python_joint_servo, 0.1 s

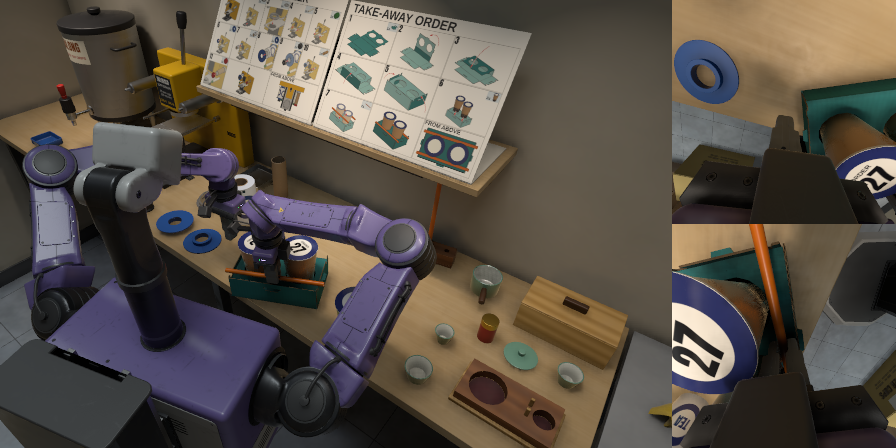R joints 120 20 75 108 84 91 -44, 409 7 81, 8 2 -100, -98 -17 -9, 11. L joints 137 37 49 103 -28 -91 66, 487 171 103, -1 0 -100, -16 -99 0, 0. Torso joints 573. Base. Camera -277 -412 867, 73 28 -62, 36 -93 1
right.servo_j([2.101, 0.352, 1.306, 1.893, 1.470, 1.596, -0.774])
right.gripper.move(0.011)
left.servo_j([2.395, 0.638, 0.858, 1.794, -0.492, -1.586, 1.151])
left.gripper.move(0.000)
torso.move(0.573)
base.move(0.000, 0.000, 0.000)

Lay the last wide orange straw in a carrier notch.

right.servo_j([2.102, 0.352, 1.306, 1.892, 1.471, 1.597, -0.776])
right.gripper.move(0.016)
